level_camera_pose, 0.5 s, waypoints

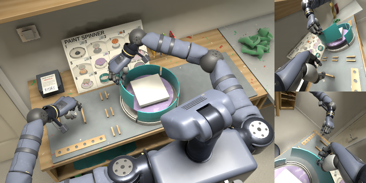R -105 960 738, 0 100 -6, -88 -2 -47, 0, tips 17 42 123, 21 56 124, 3 52 120, -10 40 66, -21 39 60. L -294 1009 606, 13 97 21, -52 25 -82, 10, tips 15 -30 124, 15 -66 126, 6 -44 74, -10 -40 66, -21 -39 60. Base. Camera 1199, -2 82 58, 100 3 0
R474740435500600494412498453000t500500500i500500500m500500500r500500500l500500500 L426752402513597521448525418010t500500500i500500500m500500500r500500500l500500500 B500500500

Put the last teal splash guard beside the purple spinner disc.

R472740434500600494414498448000t502514494i500493497m501495497r500500499 L427752402513597521447525419011m500500499r500500499
